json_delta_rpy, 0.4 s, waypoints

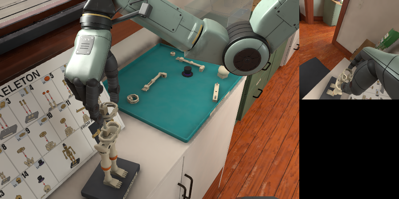R 493 331 272, -15 -4 -99, -12 99 -2, 32, tips 19 21 149, 20 90 150, 8 54 76, -14 52 68. Camera 165 718 694, 38 -68 -63, -87 -49 0

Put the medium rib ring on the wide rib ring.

{"arm": {"position": {"x": 0.4, "y": 0.6, "z": -10.4}, "rotation": {"roll": -0.7, "pitch": 6.9, "yaw": -0.3}, "grip": 0.15, "thumb": {"thumb_x": 1.0, "thumb_y": 10.0, "thumb_z": -1.1}, "index": {"index_x": 1.0, "index_y": -9.6, "index_z": -1.1}, "middle": {"middle_x": 0.0, "middle_y": 0.0, "middle_z": -0.1}, "ring": {"ring_x": 0.0, "ring_y": 0.1, "ring_z": 0.0}}}
